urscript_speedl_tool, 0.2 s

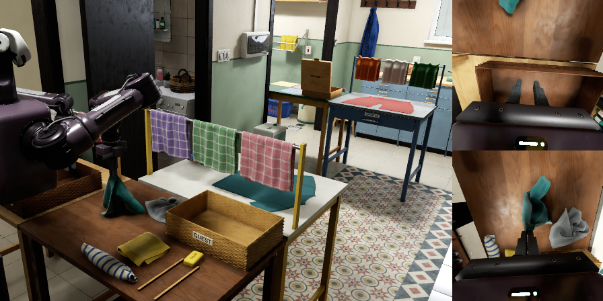R -416 627 1433, 0 100 0, 61 0 80, 2. L -655 686 1617, 0 100 0, -61 0 -79, 24. Base. Camera 839, 1 34 94, 100 -3 0

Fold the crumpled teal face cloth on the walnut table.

speedl(in_tool([-0.003, 0.003, -0.041, 0.00, 0.00, 0.00]), a=5) # right
rq_move(255) # right
speedl(in_tool([-0.002, 0.002, 0.004, 0.00, 0.00, 0.00]), a=5) # left
rq_move(200) # left
set_base([0.000, 0.000, 0.00])
